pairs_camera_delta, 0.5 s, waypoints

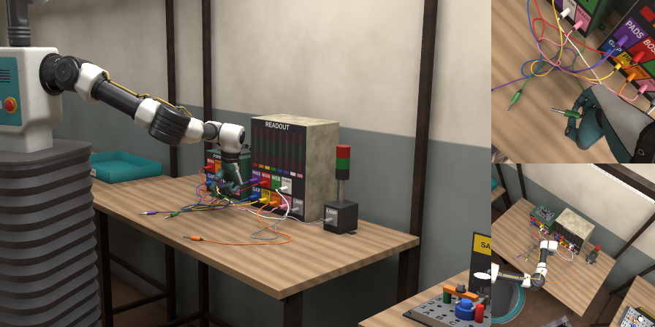R -102 116 1867, -50 85 -18, 46 44 77, 3, tips 18 34 106, 18 57 108, 6 46 62, -10 43 56, -22 42 51. Base. Camera 1435, 0 -98 -21

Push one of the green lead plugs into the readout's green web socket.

position x=+33 y=-6 z=-1 rotation rx=-6.7 ry=+31.7 rz=-3.6 grip=-3 thumb thumb_x=+1 thumb_y=+8 thumb_z=-4 index index_x=+1 index_y=-7 index_z=-3 middle middle_x=+0 middle_y=+0 middle_z=+0 ring ring_x=+0 ring_y=+0 ring_z=-1 little little_x=+1 little_y=+0 little_z=+1 | base forward=+0 left=+0 turn_left=+0.0
